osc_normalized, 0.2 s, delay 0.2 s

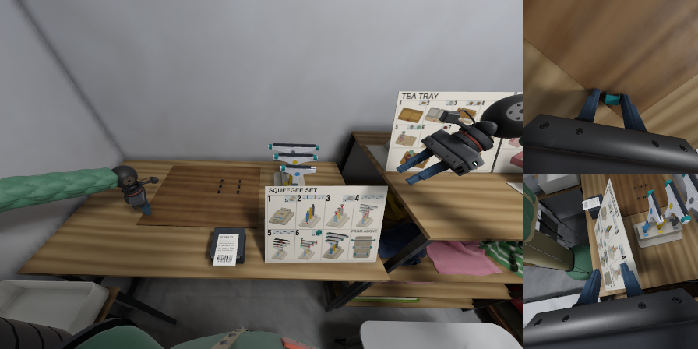R 532 -348 375, -5 61 -79, 100 9 0, 36. L 573 594 25, 0 0 -100, -81 -59 0, 38. Base. Camera 141 9 698, 73 8 -68, 11 -99 0

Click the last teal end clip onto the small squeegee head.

[0.000, 0.000, 0.000, 0.000, 0.000, 0.000, 0.35, 0.000, 0.000, 0.000, 0.000, 0.000, 0.000, 1.00, 0.000, 0.000, 0.000]
